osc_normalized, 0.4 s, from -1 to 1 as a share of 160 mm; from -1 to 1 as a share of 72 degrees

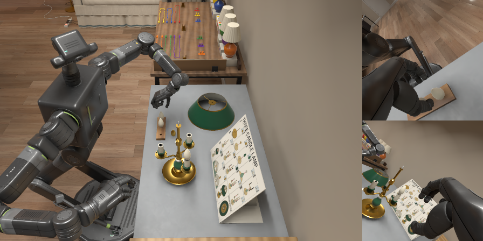R 331 -376 340, 36 54 -76, 42 64 65, 49, tips 15 15 124, 24 79 125, 6 78 125, -10 40 66, -22 39 60. L 297 333 126, -2 0 -100, 99 16 -2, 41, tips 15 -19 125, 23 -75 126, 6 -75 126, -10 -40 66, -21 -39 60. Base. Camera 612 -890 1197, -12 72 -69, 99 16 0

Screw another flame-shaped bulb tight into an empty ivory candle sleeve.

[-0.003, 0.000, 0.003, 0.000, 0.000, 0.000, -0.02, 0.000, 0.000, 0.000, 0.000, 0.000, 0.000, 0.000, 0.000, 0.000, 0.000, 0.000, 0.000, 0.000, 0.000, 0.000, -0.008, -0.002, -0.028, 0.005, -0.010, -0.029, 0.13, 0.000, 0.000, 0.000, 0.000, 0.000, 0.000, 0.000, 0.000, 0.000, 0.000, 0.000, 0.000, 0.000, 0.000, 0.000, 0.000, 0.000, 0.000]
